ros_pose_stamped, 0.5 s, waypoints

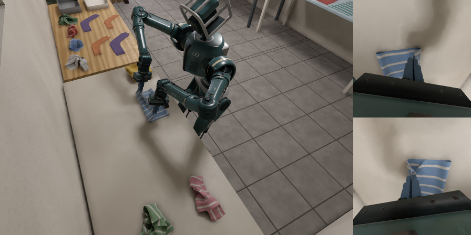R 433 -80 933, 29 9 -95, -93 -22 -30, 2. L 424 142 932, 28 -8 -96, 93 -22 29, 2. Base. Camera 682 944 1879, -29 -57 -77, -90 44 1
right_pose: {position: {x: 0.4334, y: -0.0800, z: 0.9330}, orientation: {x: -0.775, y: 0.614, z: -0.086, w: 0.124}}
right_gripper: {position: 0.0023}
left_pose: {position: {x: 0.4237, y: 0.1423, z: 0.9321}, orientation: {x: 0.776, y: 0.613, z: 0.087, w: 0.120}}
left_gripper: {position: 0.0016}
base: {forward: 0.0000, left: 0.0000, turn_left: 0.000}

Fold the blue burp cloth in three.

right_pose: {position: {x: 0.4090, y: -0.0815, z: 0.9208}, orientation: {x: -0.825, y: 0.515, z: -0.121, w: 0.199}}
right_gripper: {position: 0.0016}
left_pose: {position: {x: 0.3993, y: 0.1432, z: 0.9191}, orientation: {x: 0.826, y: 0.514, z: 0.121, w: 0.195}}
left_gripper: {position: 0.0014}
base: {forward: 0.0000, left: -0.0001, turn_left: 0.000}
